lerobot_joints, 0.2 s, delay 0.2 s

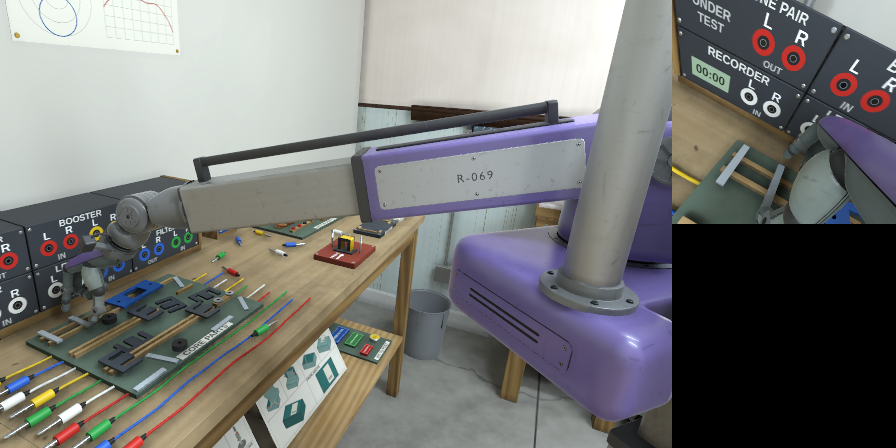R joints -55 77 260 6 -38 15, 500 717 41, -17 19 -97, 75 67 0, 37, tips 15 9 122, 15 86 123, 7 36 87, -8 32 78, -19 32 71. Torso joints 701. Base. Camera -312 568 466, 87 -37 -32, -38 -92 5
{"j1.pos": -55.2, "j2.pos": 76.9, "j3.pos": 260.1, "j4.pos": 5.6, "j5.pos": -37.6, "j6.pos": 15.3, "grip.pos": 39, "thumb_x.pos": 14.7, "thumb_y.pos": 9.5, "thumb_z.pos": 122.3, "index_x.pos": 14.9, "index_y.pos": 85.9, "index_z.pos": 122.7, "middle_x.pos": 6.7, "middle_y.pos": 36.2, "middle_z.pos": 86.6, "ring_x.pos": -8.4, "ring_y.pos": 31.6, "ring_z.pos": 78.1, "little_x.pos": -18.5, "little_y.pos": 32.3, "little_z.pos": 70.6, "t1.pos": 701.2, "forward.pos": 0.0, "left.pos": 0.0, "turn_left.pos": 0.0}

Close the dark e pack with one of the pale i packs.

{"j1.pos": -55.2, "j2.pos": 75.7, "j3.pos": 264.9, "j4.pos": 5.9, "j5.pos": -36.5, "j6.pos": 15.0, "grip.pos": 40, "thumb_x.pos": 15.2, "thumb_y.pos": 8.9, "thumb_z.pos": 122.3, "index_x.pos": 14.8, "index_y.pos": 85.6, "index_z.pos": 122.9, "middle_x.pos": 6.7, "middle_y.pos": 36.2, "middle_z.pos": 86.0, "ring_x.pos": -8.5, "ring_y.pos": 31.4, "ring_z.pos": 77.2, "little_x.pos": -18.2, "little_y.pos": 32.6, "little_z.pos": 71.1, "t1.pos": 701.3, "forward.pos": 0.0, "left.pos": 0.1, "turn_left.pos": 0.0}
